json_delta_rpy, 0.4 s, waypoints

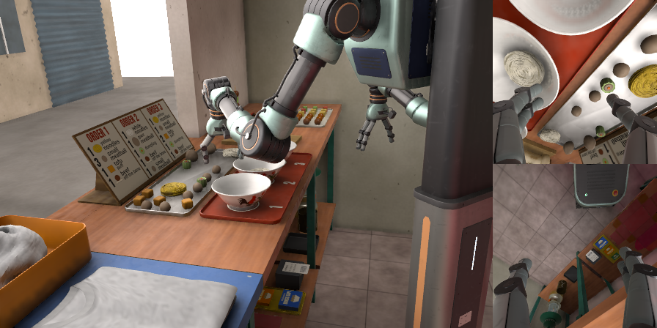R 389 -222 917, 0 0 -100, 0 100 0, 126, tips 0 -75 146, 12 74 147, -12 74 147. L 500 335 947, 20 -10 -98, 23 97 -5, 96, tips 0 57 146, 12 -56 147, -12 -56 147. Base. Camera -708 861 1380, 84 -42 -33, -47 -88 -5

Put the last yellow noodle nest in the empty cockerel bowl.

{"right": {"position": {"x": -0.2, "y": -0.3, "z": 0.0}}, "left": {"position": {"x": 45.7, "y": 151.6, "z": -19.4}, "rotation": {"roll": 5.4, "pitch": 10.8, "yaw": 22.1}, "grip": 0.77, "thumb": {"thumb_x": 0.0, "thumb_y": 0.7, "thumb_z": -0.1}, "index": {"index_x": 0.0, "index_y": -0.4, "index_z": -0.1}, "middle": {"middle_x": 0.0, "middle_y": -0.4, "middle_z": 0.0}}, "base": {"forward": -0.1, "left": -0.1, "turn_left": 0.0}}
